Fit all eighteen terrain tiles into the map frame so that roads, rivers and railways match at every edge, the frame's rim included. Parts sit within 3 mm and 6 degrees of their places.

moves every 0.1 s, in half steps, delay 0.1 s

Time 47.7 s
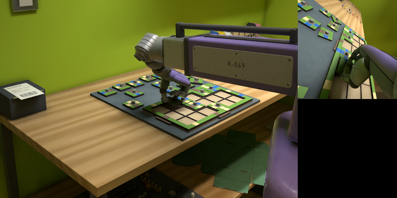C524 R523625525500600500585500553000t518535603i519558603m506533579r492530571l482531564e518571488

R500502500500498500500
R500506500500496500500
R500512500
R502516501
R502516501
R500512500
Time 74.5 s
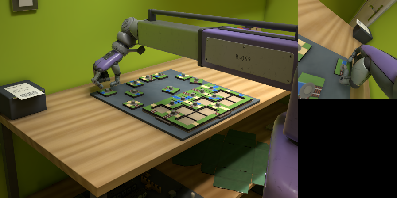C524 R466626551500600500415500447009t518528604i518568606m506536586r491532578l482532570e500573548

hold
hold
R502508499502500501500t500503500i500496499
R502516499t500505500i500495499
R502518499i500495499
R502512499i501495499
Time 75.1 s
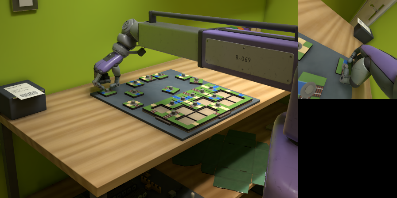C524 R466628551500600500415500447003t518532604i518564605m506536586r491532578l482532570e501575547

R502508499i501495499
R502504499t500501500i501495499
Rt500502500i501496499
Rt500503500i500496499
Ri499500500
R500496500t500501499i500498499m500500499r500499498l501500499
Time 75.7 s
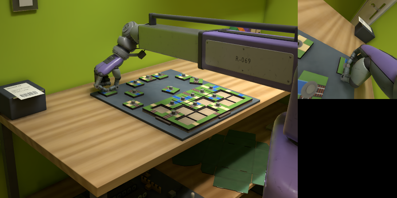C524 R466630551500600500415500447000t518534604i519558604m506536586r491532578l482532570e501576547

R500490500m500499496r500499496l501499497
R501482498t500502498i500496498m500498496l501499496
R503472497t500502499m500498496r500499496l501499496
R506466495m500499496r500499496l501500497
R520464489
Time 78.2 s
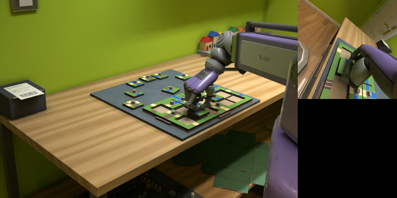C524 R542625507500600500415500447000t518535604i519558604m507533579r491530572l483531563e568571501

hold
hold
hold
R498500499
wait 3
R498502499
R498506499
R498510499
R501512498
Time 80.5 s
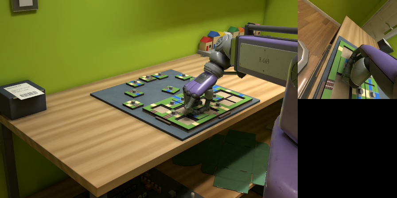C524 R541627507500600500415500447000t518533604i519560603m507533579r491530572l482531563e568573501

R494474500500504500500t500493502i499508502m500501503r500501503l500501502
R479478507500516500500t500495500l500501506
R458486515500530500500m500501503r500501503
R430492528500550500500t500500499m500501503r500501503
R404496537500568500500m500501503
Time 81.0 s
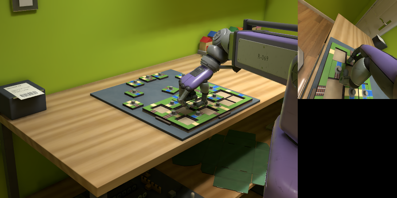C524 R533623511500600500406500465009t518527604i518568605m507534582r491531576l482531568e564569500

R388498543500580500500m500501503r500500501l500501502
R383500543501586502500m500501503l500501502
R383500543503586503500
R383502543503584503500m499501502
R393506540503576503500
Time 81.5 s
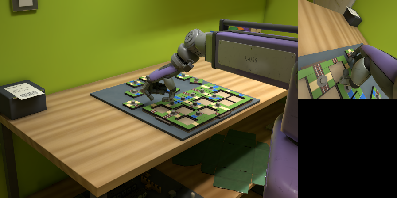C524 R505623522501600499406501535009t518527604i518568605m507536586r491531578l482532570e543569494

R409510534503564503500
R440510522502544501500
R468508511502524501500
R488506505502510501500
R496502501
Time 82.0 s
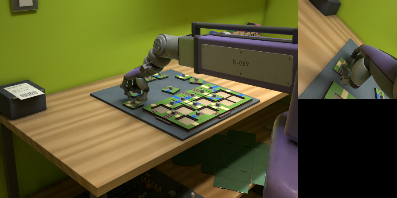C524 R491626527500600500423500564010t518527604i518568605m506536587r491531578l482532570e528571492

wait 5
R502500501
hold
hold
R502498499
hold
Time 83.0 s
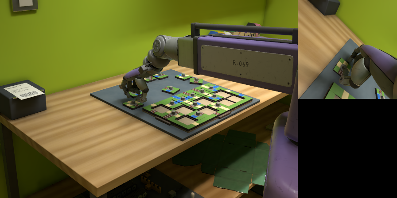C524 R491626527500600500423500564010t518527604i518568605m506536587r491531578l482532570e529572492

hold
R500508500t500504500i500496499
R501516498t500505500i500495499
R501518498
R502514499t500503500i501495499
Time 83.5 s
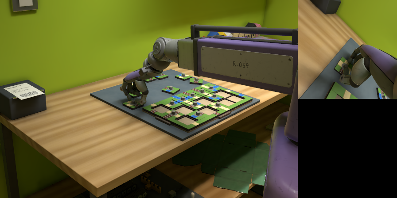C524 R491628527500600500423500564004t518531604i518564605m506536587r491531578l482532570e529574491

R502508501i501495499
R500504500t500502500
R500502500t500502500i501496499
Rt500503500i501496499
Rt500502500i499500500
R501496498t500501499i500498499m501500498r500500498l501500499
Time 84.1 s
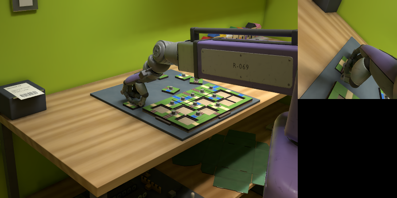C524 R491630527500600500423500564000t518535604i520558604m506536587r491531578l482532570e529575492

R501490498m501499496r500499496l501499497
R500484500t500502499i500497499m501498496l501499496
R502474501500502500500i500497499m500498496r500499496
R502466499500504500500m500499496r500499496l501500497
R509466496500518500500r500499496
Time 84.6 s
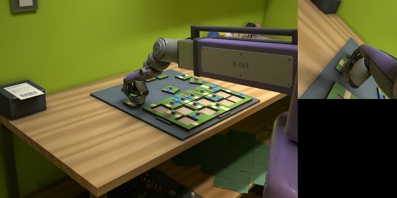C524 R491627527500600500424500564000t518535604i519558604m507535583r492530575l482531566e529573491

R517472490500534500500m500499497
R529482486500556500500
R539492480500576500500
R546498478500590500500
R548500478501594498500
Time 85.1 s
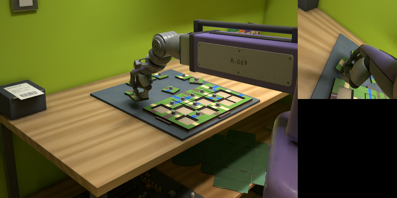C524 R498621524500600499459501591000t518535604i519558604m507533579r492529572l483531564e528568479

R548500478501594498500
R548500478501594498500
R548502478501594498500
R545504480501588498500
R536512483501570498500
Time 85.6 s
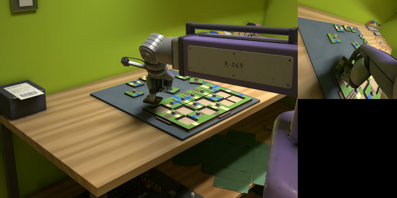C524 R509621519499600500531501595000t518536604i519558604m507533579r492529572l483531564e521568473

R524516488499550498500
R514516494499528498500
R507514498
R502508499
R500504500498500499500
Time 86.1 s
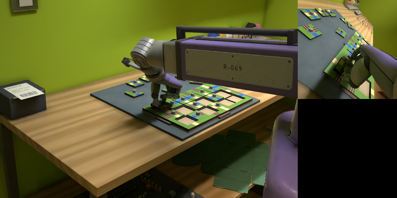C524 R514625516500600501565500576000t518536604i519558604m507533579r492529572l483531564e517571475

R500500500
hold
hold
R501502498500498500500
R501506498500494500500
R500510500
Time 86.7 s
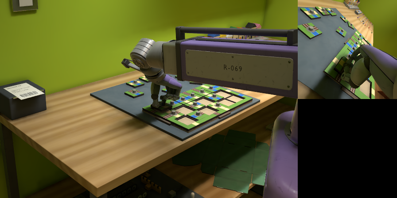C524 R514626516500600500564500577000t518536604i519558604m507533579r492529572l483531564e517572475

R500512500
R500514500
R500512500
hold
R500504500
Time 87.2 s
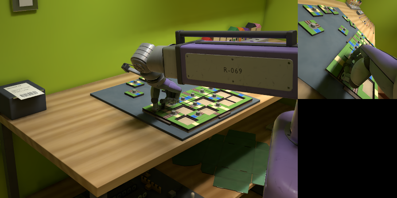C524 R514628516500600500563500578000t518536604i519558604m507533579r492529572l483531564e517574475

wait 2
R502500501i500498499
R502498501t500500501i500500501r500500501
Rt500499500i500501500r500500501
R501496498r500500499
R501492498t500498500i500501500r500500499
R500486500t500498500i500501500
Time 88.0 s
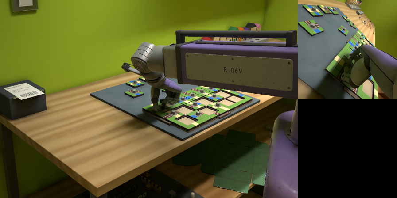C524 R514628516500600500563500578000t518535604i519560604m507533578r492529572l483531564e517573474

R499478502t500494501i499505501m500500501
R498474506t500493499i499508501m500501503r500501503l500500502
R489478518500496500500t500495500m500501505l500500504
R477486537500490500500t500498499l499501506
R457494563500484500500m500501503r499501503l500500504
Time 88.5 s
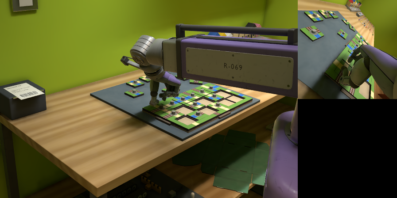C524 R512623520500600500560500580009t518527604i518568605m507534583r492530575l482531567e515569477

R442498585500478500500m499501503l500501502
R434500598502474501500m499502503l500501502
R433504601502474501500
R438508592502476501500
R448512579502480501500
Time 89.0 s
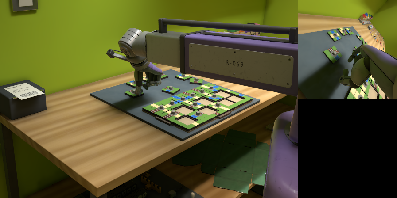C524 R496624543500600499543500590010t518527604i518568605m506536586r491531578l481532570e504570497

R466512553501486502500
R482510528501492502500
R493504510
R499500502
R502498499500500500500
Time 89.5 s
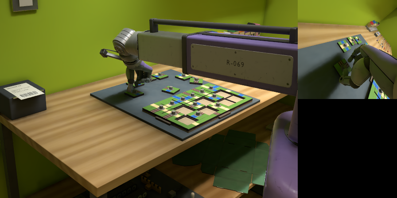C524 R491626550500600500537500593010t518527604i518568605m506536586r491531578l481532570e501572504

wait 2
R501508498t500503500i500497499
R501516498t499505500i500495499
R501518498
R502514499t500503500i501496500
R502510499i500496500
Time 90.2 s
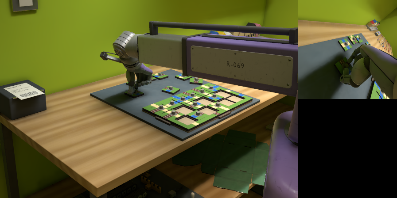C524 R491629550500600500537500593003t517532604i518564604m506536586r491531578l481532570e501575504

Rt501501500i501496499
R500502500t500502500i500496499
Rt500503500i501496499
Rt500504500i501496500
R501498498t500504500i500501501
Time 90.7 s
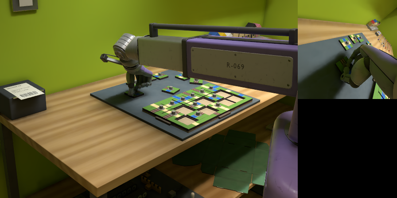C524 R491630550500600500537500593000t518534604i519559603m506536586r491531578l481532570e501576504

R501492498t500501499i500499499r500500499l501500500
R501484498i500498499m501499496r500499496l501500497
R502472501t500501499i500496498m501498496l502499496
R506464500500498500500m500498496r500499496
R523466498500488500500m500498496r500499496l501500497
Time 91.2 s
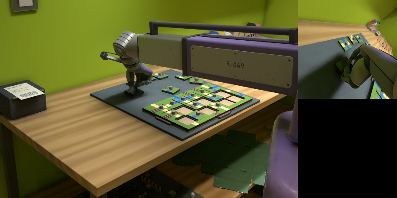C524 R491626550500600500537500593000t517535604i519559604m507535583r491531575l482531567e501572504

R547472497500476500500t500502499m500499496r500499496l501500498
R582482497500460500500
R608490494500446500500
R625496492500438500500
R629498493500436500500
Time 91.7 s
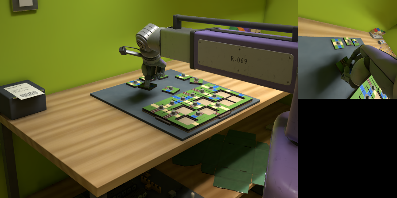C524 R509621549500600499506501600000t517536604i519559604m507534579r491530572l483531564e529568500

R631500494502434501500
R633500495502432501500
R629498493500434500500
R629498493500434500500
R629498493500434500500
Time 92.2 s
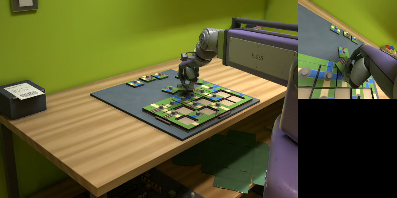C524 R539621548500600500456500590000t517536604i519559604m507534579r491530572l483531564e561568500

R626500495500434500500
R623502494500434500500
R616506494500438500500
R595512494499448498500
R566516496499464498500
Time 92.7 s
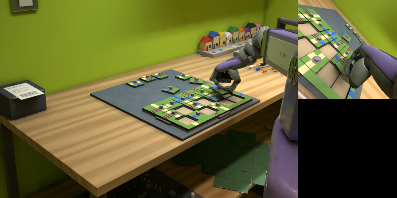C524 R573622546499600501413498549000t517536604i519559604m507534579r491530572l483531564e600569511

R534516497499480498500
R513514499
hold
hold
R498500499498498499500
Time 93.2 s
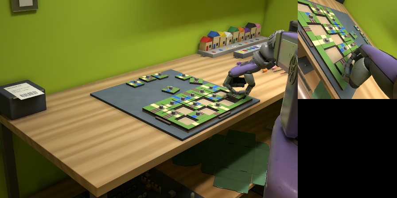C524 R580625546500600501407499537000t517536604i519559604m507534579r491530572l483531564e604572514

hold
hold
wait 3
R497498497
hold
hold
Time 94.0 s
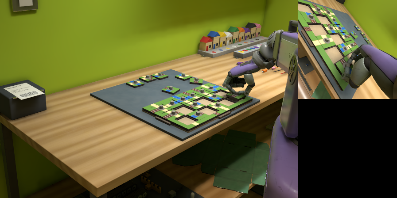C524 R580625545500600500407500536000t517536604i519559604m507534579r491530572l483531564e604572514

hold
R499500502500502500500
R499502502501504498500
R499504502
R500506500
R500508500
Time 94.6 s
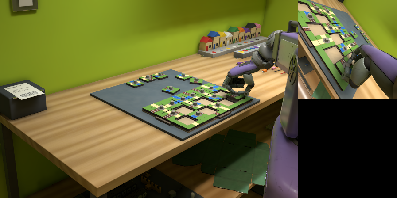C524 R580626546500600500407500538000t517536604i519559604m507534579r491530572l483531564e603572514

R501510498
R499512498
R499510498
R498506499
hold
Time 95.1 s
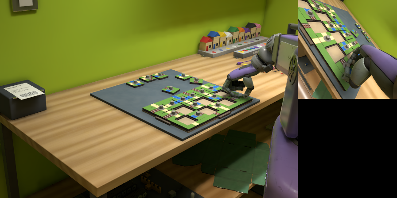C524 R580629546500600500408500538000t517536604i519559603m507534579r491530572l483531564e603574514

hold
R500500500i500499500
R500498500t500500501i500500501r500499500l501500500
Rt500499500i500501500r500500501l500500501
R498498499r500501500l500500501
R498492499t500498500i500501500r500500499l500501500
R500484500t500498500i500501500r500500499l500500499
R500476500t500494501i499505501l501500500
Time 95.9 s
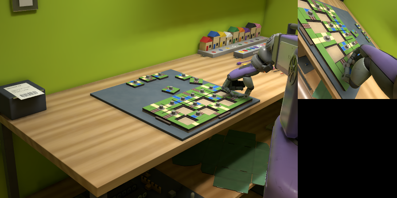C524 R580628546501600500408501538000t517534604i519560604m507534579r491530573l482531564e603574514

R495474503t500493501i499508501m500501503r500501503l500500502
R480480513t500495501
R463486529t500498499r500501503l500501502
R438492551m500501503r500501503l500501505
R414496569m500501503l500501505
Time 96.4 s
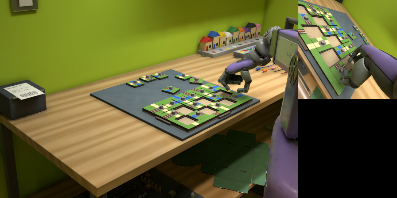C524 R576623549501600500408501538009t518527605i518568605m507535582r492530575l482531565e600569517

R400500579
R395500582m499501503r500500501
R395498584501500502500
R395498584
R395498582
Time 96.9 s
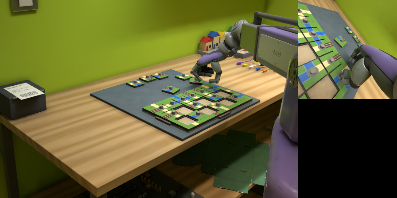C524 R550623570501600499407501538009t518528604i518568605m506536586r492531578l482532570e576570541

R395498582m500500501
R395500584
R398504581502498501500
R408508573
R422510563
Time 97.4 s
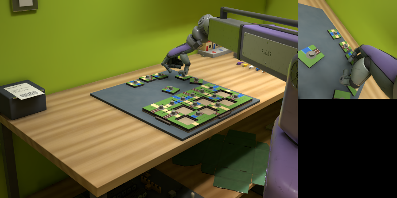C524 R524623591501600499407501537010t518528604i518568605m506536587r492531578l482532570e554571562

R447510541
R471508523
R490504507
hold
hold
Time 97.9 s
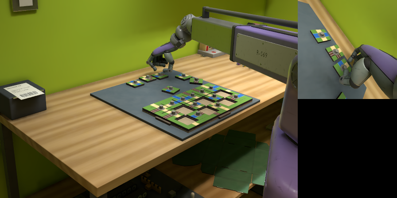C524 R514626599501600500407501537010t518528604i518568605m506536587r492531578l482532570e547573568

hold
hold
hold
R502496499
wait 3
R501506496t500503500i500497500
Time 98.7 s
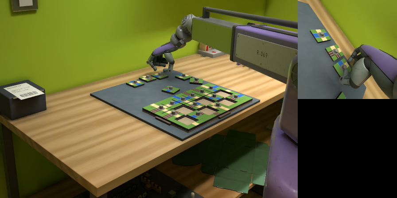C524 R514626599500600500407500537010t518528604i518568605m506536587r492531578l482532570e548573568

R503516497t500505500i500496500
R503518497i500496500
R501514498i500495499
R501508498i501495499
R501504498t500501500i501495499
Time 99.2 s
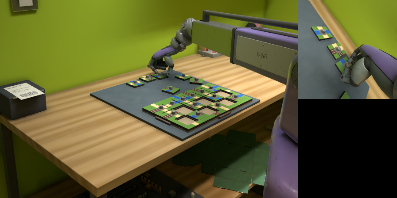C524 R515629599500600500407500537002t518532604i518563605m506536587r492531578l482532570e548576568

Rt500502500i501495499
Rt500503500i500498500
Rt500503500i500501500
R501496498t500500499i500499499
R501490498t500500499i500497499m500499497r500499497l501500498
R498482499m500498496r500499496l501499497
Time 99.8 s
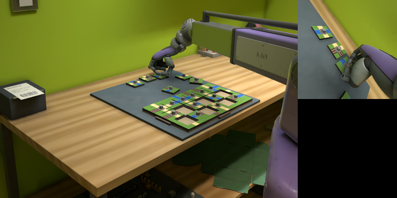C524 R515630599500600500407500537000t517535604i519560604m506536587r492531578l482532570e548576568

R501472498t500501499m501498496r500499496l501499496
R504466495499504502500t500502499m501499496r500499496l501499497
R517464484499514502500i500497499r500499496l501500497
R536470471500528500500m500499497r500499496
R560480451500546500500m500500497
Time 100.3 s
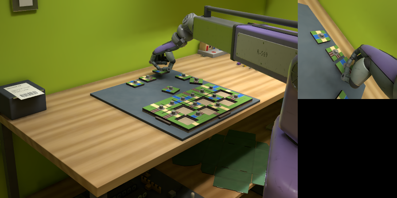C524 R517623597500600500410500543000t518535604i519558604m507534581r492530573l483531565e550570563

R579490435500562500500
R593496425500574500500
R597498422501578498500
R596500421501578498500
R598500420501578498500
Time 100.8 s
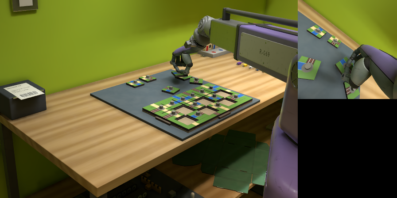C524 R535621583499600500442500582000t518535604i519558604m507534578r492529572l483531564e560568538

R596498421501578498500
R597498424499578498500
R595502423499578498500
R591506429499572498500
R572512444501558498500
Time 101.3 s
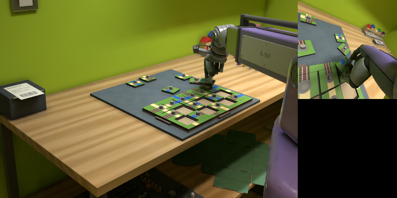C524 R560621563499600500506500600000t518535604i519558604m507534578r492529572l483531564e567568511

R551516459499542498500
R527516479499522498500
R510512493499510498500
R502508499
R500504500499500498500
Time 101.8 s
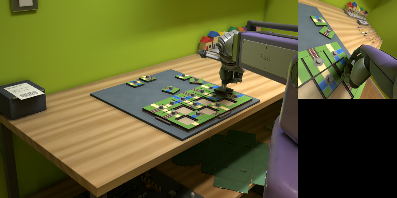C524 R571625554499600500537500593000t518535604i519558604m507534578r492529572l483531564e569571502

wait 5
R498500499
hold
hold
hold
R500502500
R498504501
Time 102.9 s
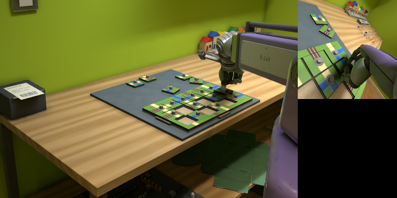C524 R571625554500600500537500593000t518535604i519558604m507534578r492529572l483531564e569571503

R498510501
R500514500
R500514500
R500510500
R498506499
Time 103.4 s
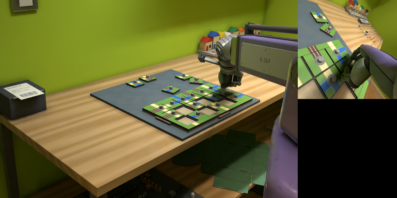C524 R571628554500600500537500593000t518535604i519558604m507534578r492529572l483531564e569574503

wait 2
R501500498t500501500i500498499r500500499
R500498500t500500501i500500501r500500499
R500498500t500499500i500501500r499500500
R500496500r499500500
R501492498t500498500i500501500r500500499
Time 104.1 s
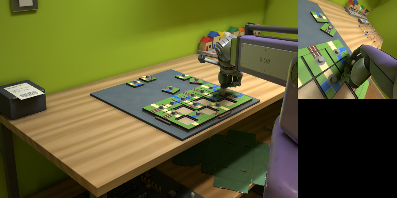C524 R571628554500600500537500593000t518534604i519559604m507534578r491529572l483531564e569573503

R498486499t500498500i500501500r501500500
R498478499t500494501i499505501
R497474503t500493501i499509501m500501503r500501503l500500502
R489478518t500495501i499507501m499501505
R477486535t500499499m499501506r499501503l499500502
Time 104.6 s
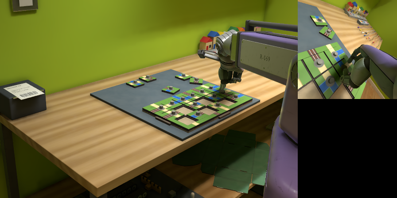C524 R570624555500600500537500593007t518528605i518566605m507534580r492530574l483531565e568570503

R461492562m499501505r499501503l499501505
R450496581m500501503
R441502595m500501502r500501502l500501504
R443504596
R445508588m500501501
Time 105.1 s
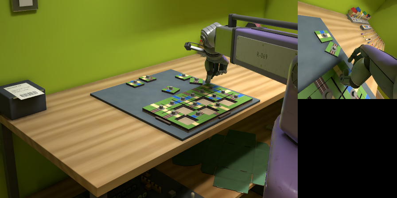C524 R559623573500600499537501593009t518528604i518568605m506536586r491531578l482532569e560569520

R453510576502502501500
R469512551
R484508527
R494504507
R498500499
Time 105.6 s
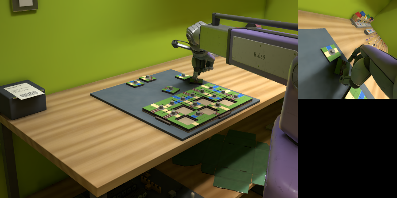C524 R551626588500600500538500592009t518528604i518568605m506536586r491532578l482532570e550572537

hold
hold
R501508498t500503500i500496499
R501516498t500505500i501495499
R501518498499500502500
R501514498i501495499
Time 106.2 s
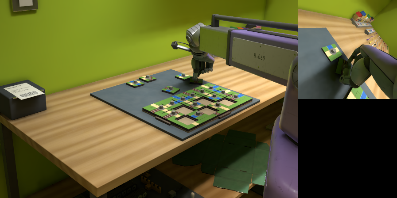C524 R551628588500600500538500592004t518531604i518564605m506536586r491532578l482532570e550575537

R501508498t500502500i500495499
R499504498
Rt500502500i500496499
Rt500503500i500501501
Rt500503500
